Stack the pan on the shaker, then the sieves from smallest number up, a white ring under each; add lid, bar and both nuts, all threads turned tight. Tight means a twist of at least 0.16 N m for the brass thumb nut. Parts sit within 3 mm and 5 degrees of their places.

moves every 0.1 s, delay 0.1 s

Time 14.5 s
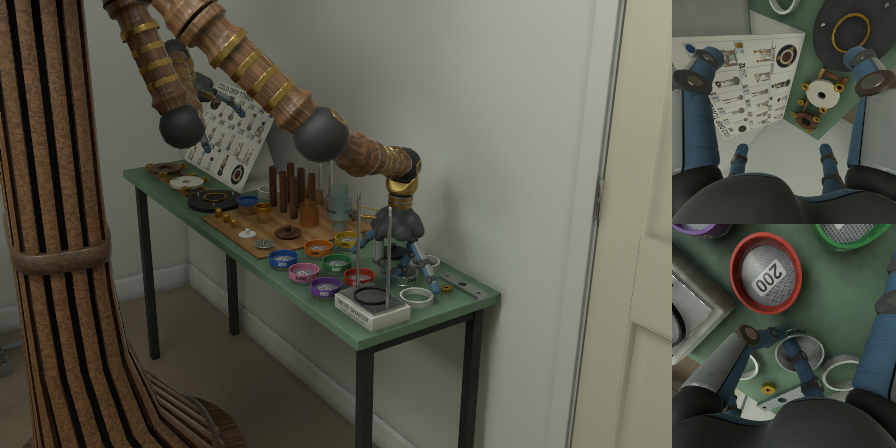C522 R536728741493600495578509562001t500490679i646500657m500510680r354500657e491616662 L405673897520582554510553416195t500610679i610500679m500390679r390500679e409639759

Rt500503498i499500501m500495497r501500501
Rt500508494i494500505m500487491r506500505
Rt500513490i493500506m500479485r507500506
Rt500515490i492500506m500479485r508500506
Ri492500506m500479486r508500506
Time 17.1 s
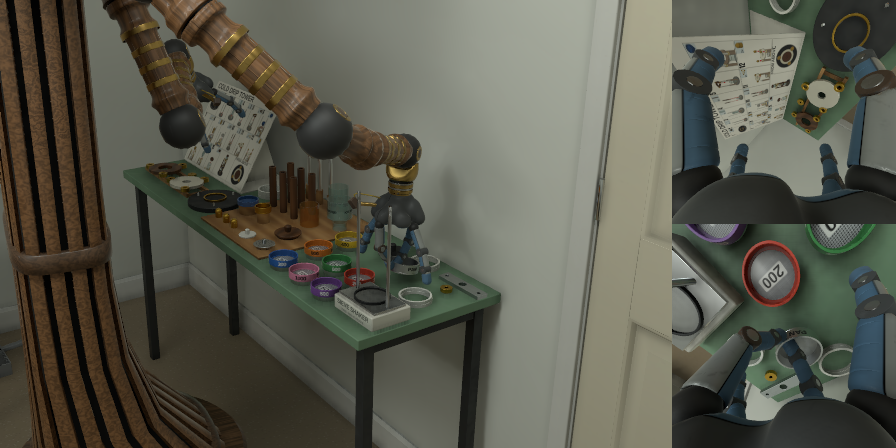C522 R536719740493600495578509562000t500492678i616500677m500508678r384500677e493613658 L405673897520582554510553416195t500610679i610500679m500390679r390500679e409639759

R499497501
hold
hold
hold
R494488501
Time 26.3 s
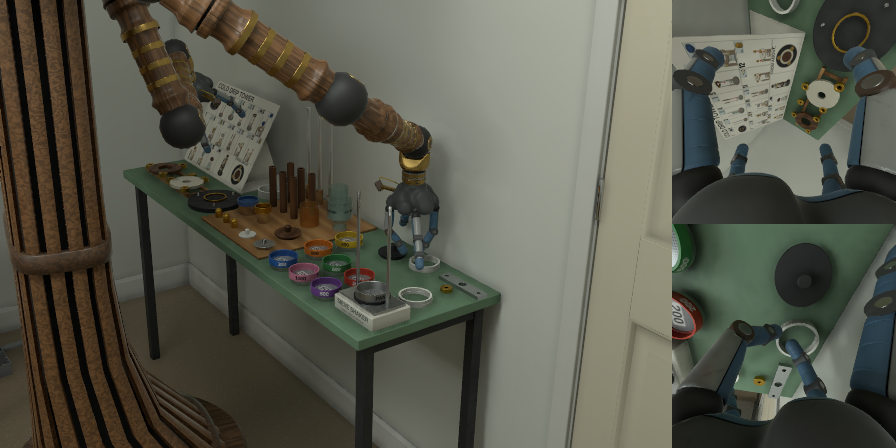C522 R549722766500600499600500505015t500483679i643500660m500517679r354500657e501604686 L405673897520582554510553416195t500610679i610500679m500390679r390500679e409639759

hold
hold
R500505499
R500512498
R499514498
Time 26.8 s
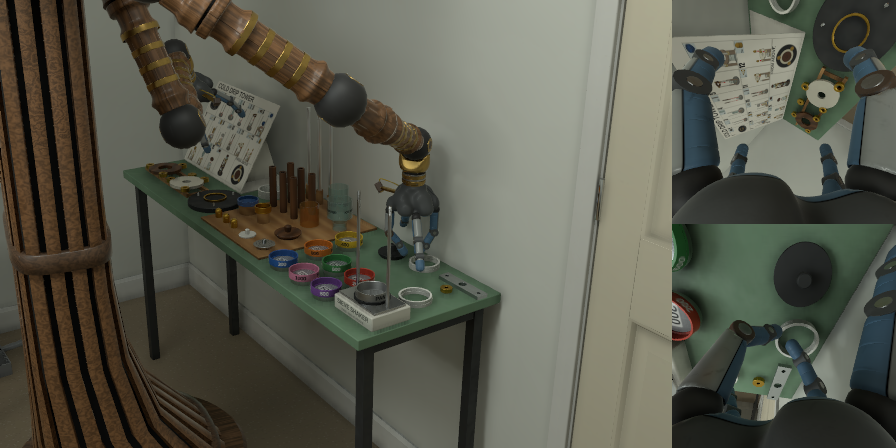C522 R549724766500600500600500505015t500483679i643500660m500517679r354500657e500606687 L405673897520582554510553416195t500610679i610500679m500390679r390500679e409639759

R499512499t500503500i503500497m500497500
R499510499t500505500m500495500
R499507499t500505500m500495500
R499503500t500505500i503500497m500494500
Rt500505500m500494500
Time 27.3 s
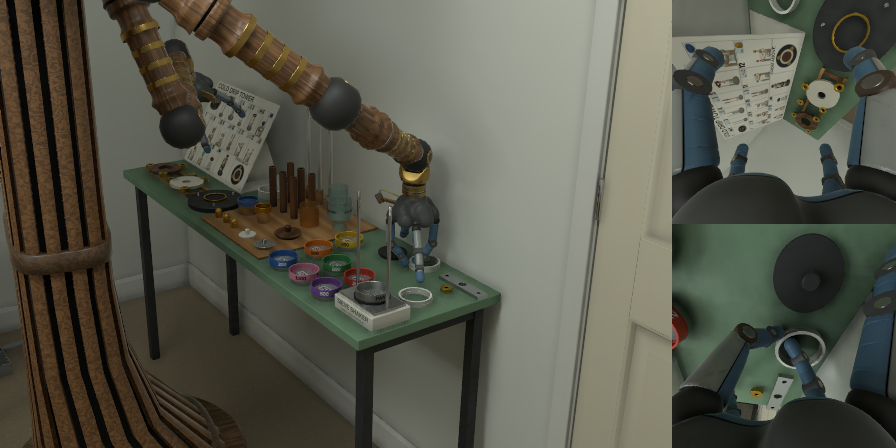C522 R550730765500600500600500505005t500488679i643500661m500512679r354500657e498608690 L405673897520582554510553416195t500610679i610500679m500390679r390500679e409639759

Rm500494500
Rt500504497i503500497m500494496r502500502
Rt500509494i499500500m500488491r507500506
Rt500513491i496500503m500483487r507500506
Ri494500505r508500506
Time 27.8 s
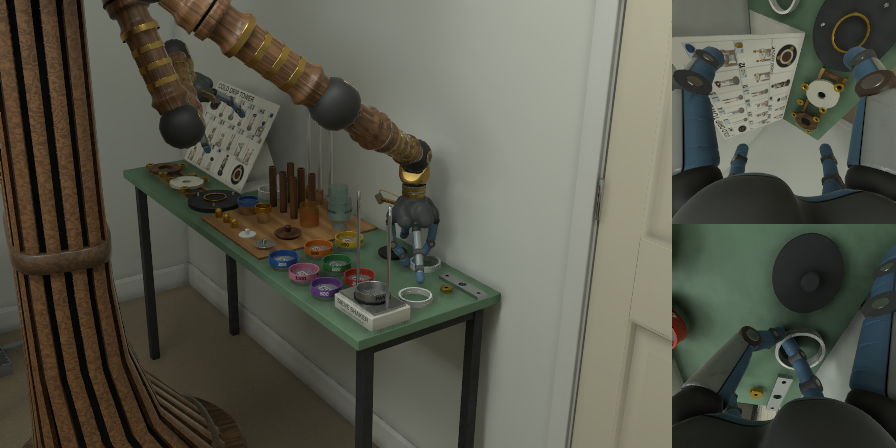C522 R550730765500600500600500505000t500491679i638500664m500509679r358500661e498608690 L405673897520582554510553416195t500610679i610500679m500390679r390500679e409639759

Ri495500503r508500506
Ri497500502r508500506
Rt500511494i497500502r508500505
Ri493500504r508500505
Ri495500503r508500505
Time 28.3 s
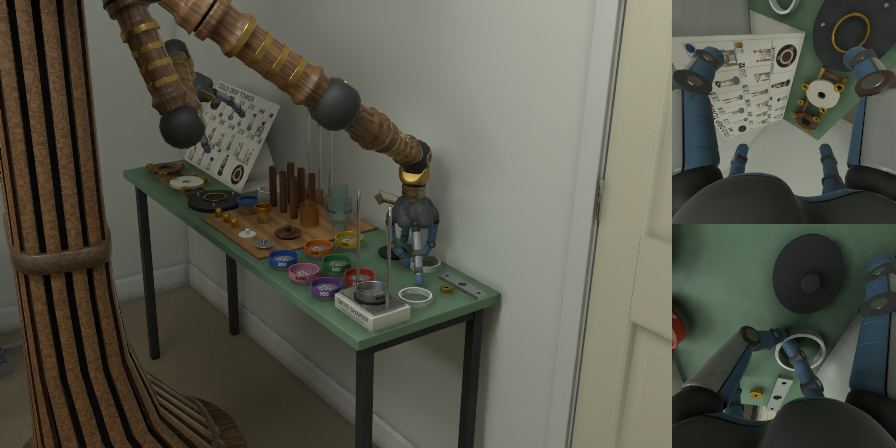C522 R550730765500600500600500505000t500491678i631500670m500509678r370500670e498608690 L405673897520582554510553416195t500610679i610500679m500390679r390500679e409639759

Rt500511493i496500503m501483490r508500505
Ri495500502r508500504
Ri498500501r505500502
hold
Ri497500501r504500501
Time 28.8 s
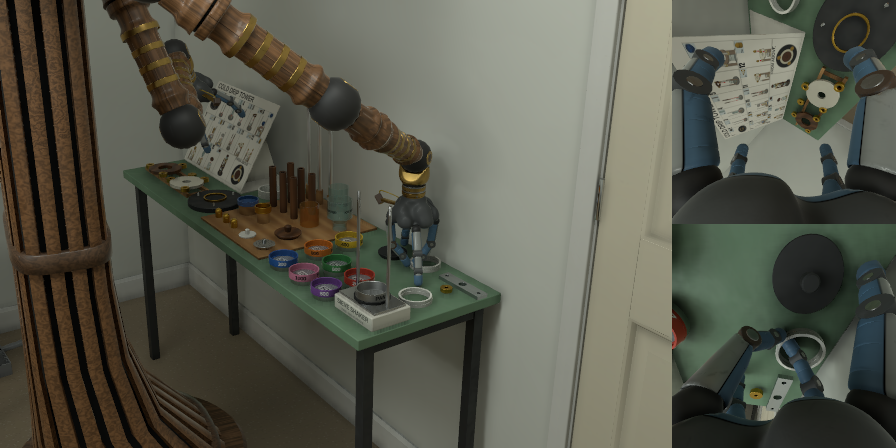C522 R550730765500600500600500505000t500491678i623500674m500510678r382500676e498608690 L405673897520582554510553416195t500610679i610500679m500390679r390500679e409639759

Ri497500501
hold
Ri496500502
R499497499
R499495499
R499492499
R499489499e505494499
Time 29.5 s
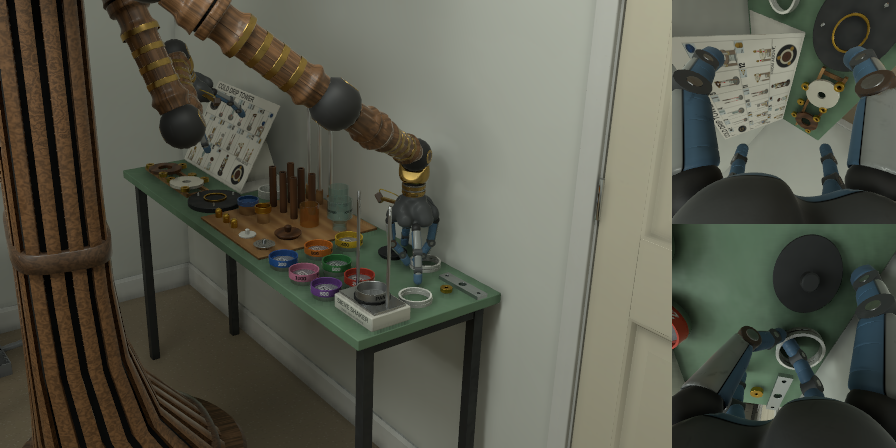C522 R549728765500600500600500505000t500491678i617500677m500510678r385500677e499607689 L405673897520582554510553416195t500610679i610500679m500390679r390500679e409639759

R500487499
R499487499
R498489500
R499490500
hold
